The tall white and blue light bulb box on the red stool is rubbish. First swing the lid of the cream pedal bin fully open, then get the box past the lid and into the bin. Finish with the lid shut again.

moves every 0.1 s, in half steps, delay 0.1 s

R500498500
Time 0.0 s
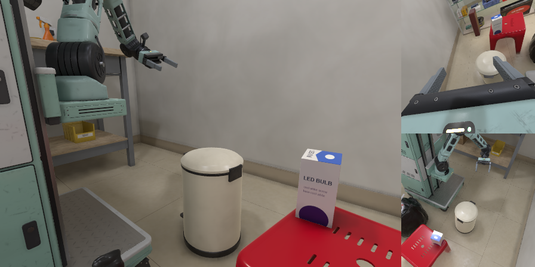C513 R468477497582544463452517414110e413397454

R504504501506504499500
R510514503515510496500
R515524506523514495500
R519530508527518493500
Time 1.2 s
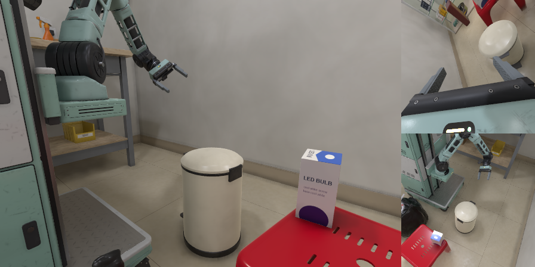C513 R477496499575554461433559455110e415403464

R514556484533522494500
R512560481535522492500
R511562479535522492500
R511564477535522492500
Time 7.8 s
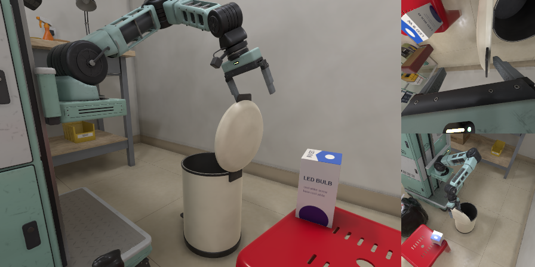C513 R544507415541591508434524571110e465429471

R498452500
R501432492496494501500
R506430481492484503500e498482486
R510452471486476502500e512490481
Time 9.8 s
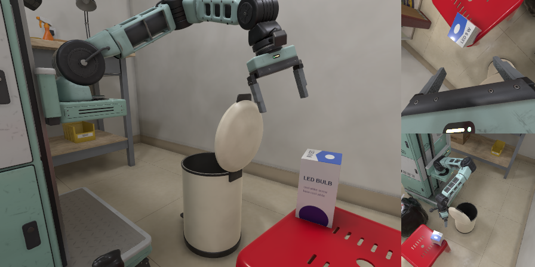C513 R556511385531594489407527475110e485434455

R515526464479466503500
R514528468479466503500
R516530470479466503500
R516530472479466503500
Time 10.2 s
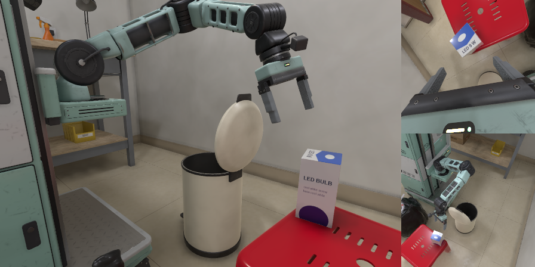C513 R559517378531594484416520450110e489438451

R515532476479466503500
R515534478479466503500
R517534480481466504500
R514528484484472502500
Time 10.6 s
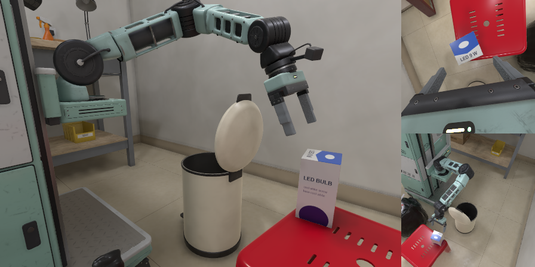C513 R563524373533592478430509429110e493442449

R509522491488478502500
R505512495492486501500
R502506496496492499500
hold
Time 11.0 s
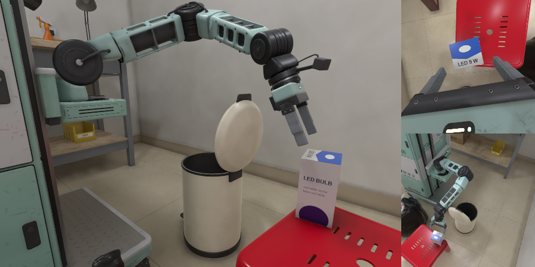C513 R565529370535590476442500418110e495445447

hold
hold
R509516495
R518536488
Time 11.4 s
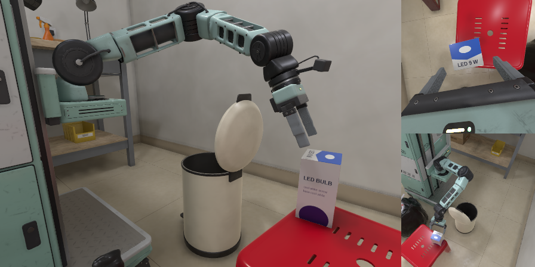C513 R565530370536590475443500418110e495445447

R522550483e526546483
R524550483
R522550485
R520546484
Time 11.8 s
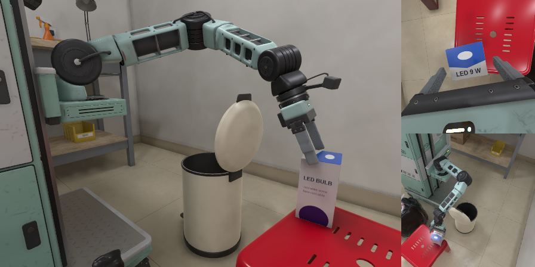C513 R570540367536590476443500418110e500452444

R518542486
R518540488
R513534490
R511528491
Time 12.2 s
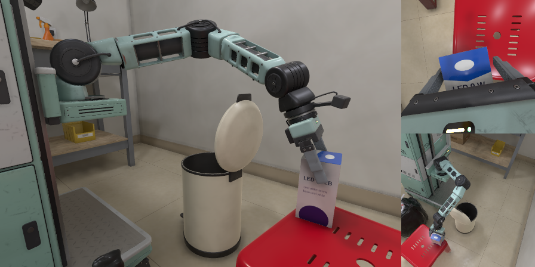C513 R574549364536590475443500418110e504460439

R506516497
R502504498
hold
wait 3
R498496498
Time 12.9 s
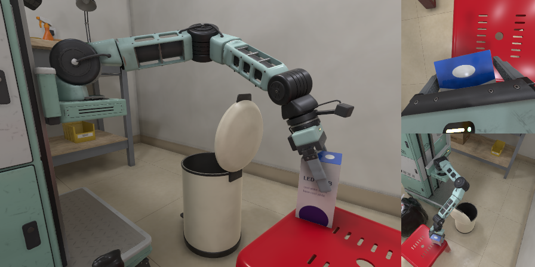C513 R575552363536590476443500418110e505463438

hold
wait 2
R500496500500500500469
hold
hold
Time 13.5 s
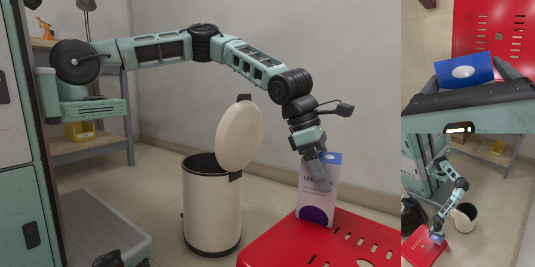C513 R575552363536590476443500418110e505463437

hold
hold
hold
R498494502
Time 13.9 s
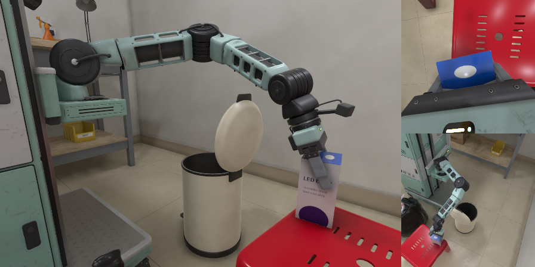C513 R575552363536590476443500418083e505463437

R498476502500500500494
R498452500
R500428500
R500416500
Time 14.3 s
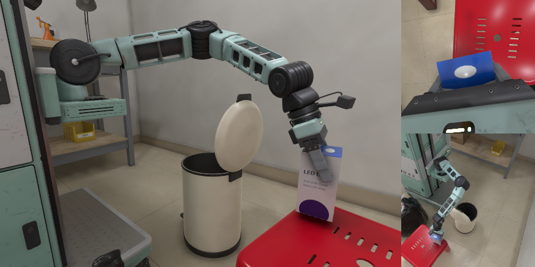C513 R575546363536590475443500418082e504461438

R500408500
R498408500500500500506
R498414500
R498428500
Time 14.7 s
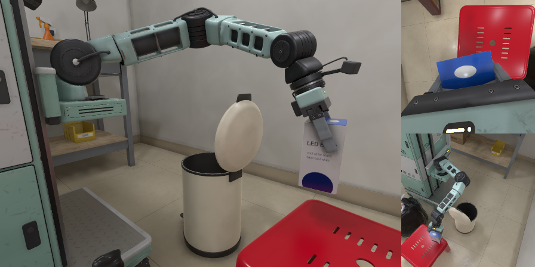C513 R575529363536590475443500418082e501452439

R498456500
hold
R498494500
hold
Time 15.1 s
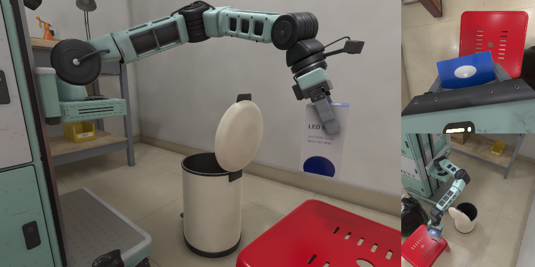C513 R575522363536590476443500418082e500447439

hold
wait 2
R491474523500494500500
R480450546500488500500
R471424569500482500500
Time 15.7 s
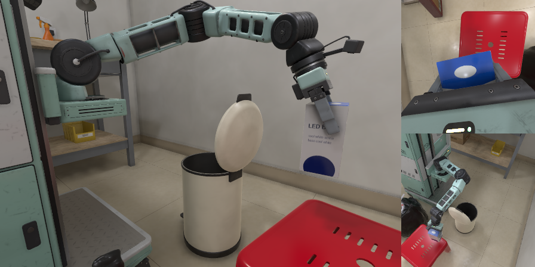C513 R575521364536590476444500417082e499446440

R466418574500480500500
R466414580500480502500
R466414580500480502500
R466414580500480502500
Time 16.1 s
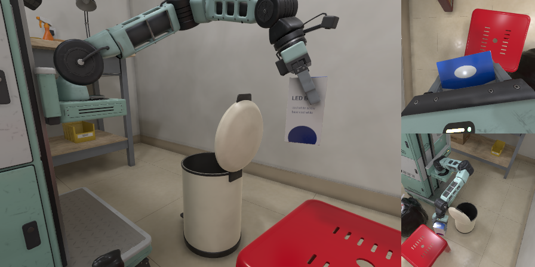C513 R569506378539590480455500411082e488434450

R466414580500480500500
R465412582500480500500
R465412582502478500500
R464416580502478502500e430460527
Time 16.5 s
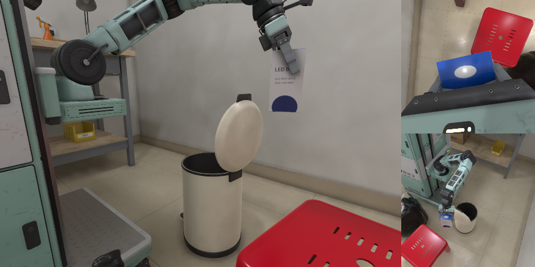C513 R562489395541590486468499405082e474423457

R461418582500478502500
R457424587500478502500
R452430591500478500500
R446442594502476500500
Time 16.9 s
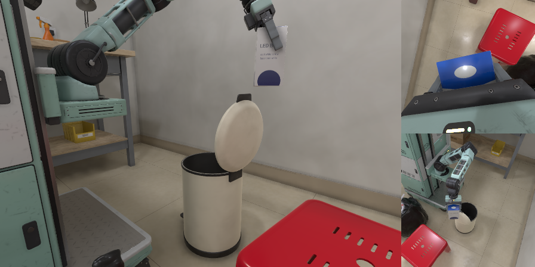C513 R555473411542591492482499402082e459415463

R439458597502474500500
R432484594500474502500
R428510592500476502500
R427538582500478502500
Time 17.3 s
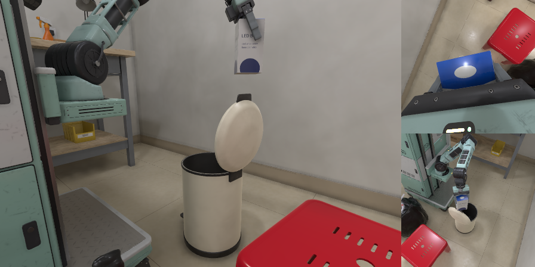C513 R543465430542591499499500400082e442409467

R430558572500480502500
R438580561500480502500
R447592552499482504500
R459604539499484504500
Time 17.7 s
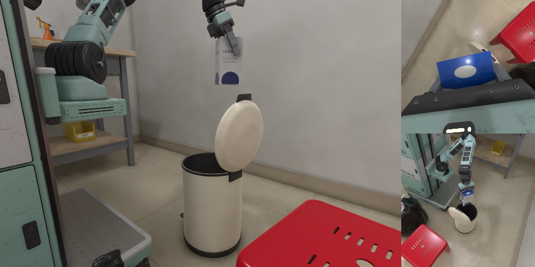C513 R530476444541591505514499401082e427409471

R466610530499486504500
R475612521499486504500
R482614514499488506500
R487618510499488506500e555528515
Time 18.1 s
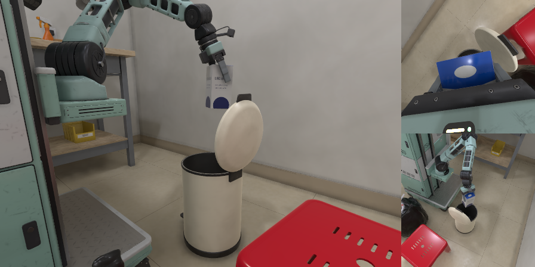C513 R523498451538592509524499403082e427410473

R489616507499490506500e560538522
R489618507499490506500e563546526
R491616505499490504500e565554528
R491618505499490504500e562568534
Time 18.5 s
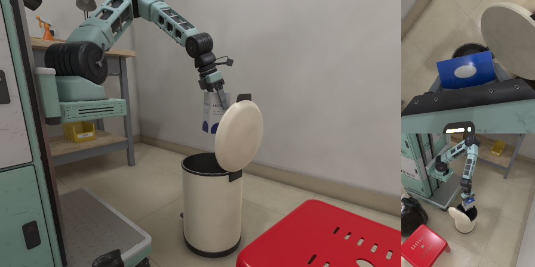C513 R521521453533594510531500405082e439417476

R491618505498490504500e560580538
R491618505499492504500e556590539
R493616505499494504500e550598539
R496616501500496502500
